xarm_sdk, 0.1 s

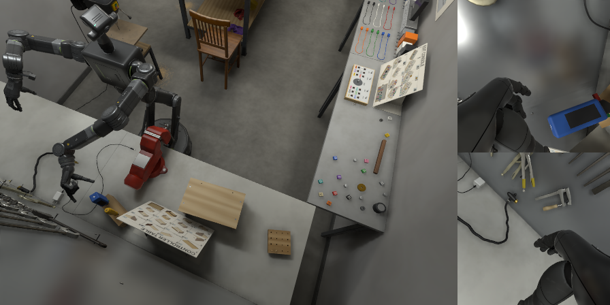R 402 -329 332, 0 -17 -99, 100 0 0, 96, tips 15 -12 123, 21 105 124, 4 106 125, -13 107 121, -28 104 102. L 694 215 250, 15 89 -44, -99 15 -4, 72, tips 15 12 123, 15 -106 124, 6 -43 75, -10 -40 67, -21 -39 60. Base. Camera 680 1004 1380, -37 -16 -91, -39 92 -1
right.set_servo_cartesian([402.3, -329.1, 332.0, 180.0, 9.9, 90.0])
right.set_gripper_position(850)
right.move_thumb(15.2, -12.0, 122.9)
right.move_index(21.0, 105.4, 124.3)
right.move_middle(3.8, 106.0, 125.0)
right.move_ring(-12.9, 107.1, 121.5)
right.move_little(-27.6, 103.9, 102.5)
left.set_servo_cartesian([694.2, 215.4, 250.0, -175.3, 63.9, -94.5])
left.set_gripper_position(635)
left.move_thumb(15.1, 12.3, 123.0)
left.move_index(15.2, -105.7, 123.5)
left.move_middle(5.8, -43.2, 74.6)
left.move_ring(-9.9, -39.8, 66.8)
left.move_little(-21.0, -38.6, 60.0)
base.move(0.0, 0.0, 0.0)

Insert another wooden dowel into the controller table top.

right.set_servo_cartesian([402.4, -328.9, 332.1, 180.0, 9.9, 90.0])
right.set_gripper_position(847)
right.move_thumb(15.5, -12.3, 123.3)
right.move_index(21.1, 105.6, 124.3)
right.move_middle(3.9, 106.2, 125.0)
right.move_ring(-12.8, 106.7, 121.8)
right.move_little(-27.7, 104.9, 102.2)
left.set_servo_cartesian([691.2, 216.6, 251.7, -175.3, 63.1, -94.3])
left.set_gripper_position(613)
left.move_thumb(15.1, 9.8, 123.5)
left.move_index(15.2, -100.3, 124.8)
left.move_middle(5.9, -43.0, 74.9)
left.move_ring(-10.0, -39.9, 66.5)
left.move_little(-20.8, -38.6, 60.0)
